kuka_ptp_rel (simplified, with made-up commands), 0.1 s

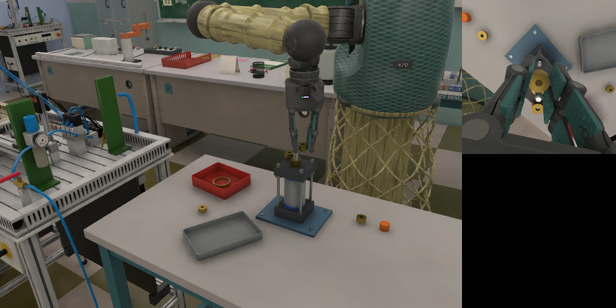R joints 103 55 79 101 -82 -88 -143, 755 -307 239, -1 1 -100, 14 -99 -1, 22. Torso joints 663. Base. Camera 1600 -281 607, -88 -21 -43, -21 98 -5

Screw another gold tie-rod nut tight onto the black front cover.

PTP_REL {A1 -0.21, A2 0.10, A3 0.36, A4 0.04, A5 -0.05, A6 -0.14, A7 -6.00}
GRIP(10.0)
